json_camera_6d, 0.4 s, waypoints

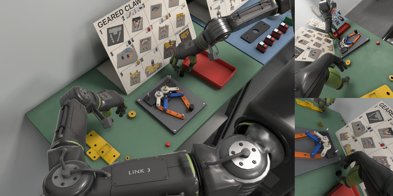R 140 -115 1140, 0 58 82, -99 -8 6, 26, tips 15 27 124, 23 67 125, 6 68 125, -10 40 66, -22 39 60. L -108 62 975, 1 56 83, -68 61 -41, 22, tips 15 -28 124, 24 -65 125, 6 -66 125, -10 -40 66, -21 -40 59. Base. Camera 915, 0 -57 -82
{"right": {"position": [0.140, -0.115, 1.140], "rotation": [-0.101, 0.813, -0.573, -0.995, -0.081, 0.060], "gripper": 0.026, "thumb": [0.015, 0.027, 0.124], "index": [0.023, 0.067, 0.125], "middle": [0.006, 0.068, 0.125], "ring": [-0.010, 0.040, 0.066], "little": [-0.022, 0.039, 0.060]}, "left": {"position": [-0.108, 0.062, 0.975], "rotation": [0.734, 0.556, -0.390, -0.679, 0.611, -0.407], "gripper": 0.022, "thumb": [0.015, -0.028, 0.124], "index": [0.024, -0.065, 0.125], "middle": [0.006, -0.066, 0.125], "ring": [-0.010, -0.040, 0.066], "little": [-0.021, -0.040, 0.059]}, "base": [0.000, 0.000, 0.000]}

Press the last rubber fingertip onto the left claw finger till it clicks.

{"right": {"position": [0.140, -0.115, 1.140], "rotation": [-0.101, 0.813, -0.574, -0.995, -0.082, 0.060], "gripper": 0.026, "thumb": [0.015, 0.026, 0.124], "index": [0.023, 0.067, 0.125], "middle": [0.006, 0.068, 0.126], "ring": [-0.010, 0.040, 0.067], "little": [-0.021, 0.039, 0.060]}, "left": {"position": [-0.220, 0.091, 0.973], "rotation": [0.939, 0.281, -0.200, -0.345, 0.767, -0.541], "gripper": 0.022, "thumb": [0.015, -0.028, 0.124], "index": [0.024, -0.065, 0.125], "middle": [0.006, -0.065, 0.125], "ring": [-0.010, -0.040, 0.065], "little": [-0.021, -0.039, 0.060]}, "base": [0.000, 0.000, 0.000]}
